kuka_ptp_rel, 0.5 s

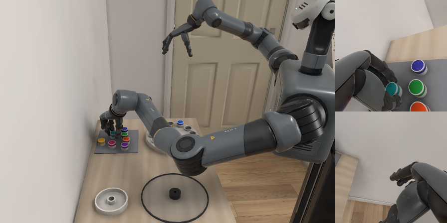R joints 60 88 -29 123 82 -85 51, 546 -265 318, 0 0 -100, 100 0 0, 96, tips 17 -13 122, 29 106 123, 6 107 125, -18 107 121. L joints 60 32 -54 77 51 -59 24, 716 44 39, 0 1 -100, -88 48 0, 21, tips 17 -27 123, 25 -65 125, 6 -65 124, -13 -40 62. Torso joints 564. Base. Camera 233 921 666, 25 -85 -47, -95 -30 4

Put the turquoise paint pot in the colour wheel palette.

R: PTP_REL {A1 0.06, A2 -0.12, A3 -0.08, A4 -0.10, A5 -0.07, A6 -0.05, A7 -0.03}
L: PTP_REL {A1 0.20, A2 1.23, A3 -0.77, A4 15.48, A5 -2.75, A6 -7.45, A7 8.79}
L: GRIP(6.4)
L: SET_thumb({thumb_x 0.1, thumb_y -1.8, thumb_z -0.3})
L: SET_middle({middle_x 0.0, middle_y 1.4, middle_z -0.1})
L: SET_ring({ring_x -0.1, ring_y -1.1, ring_z -3.3})
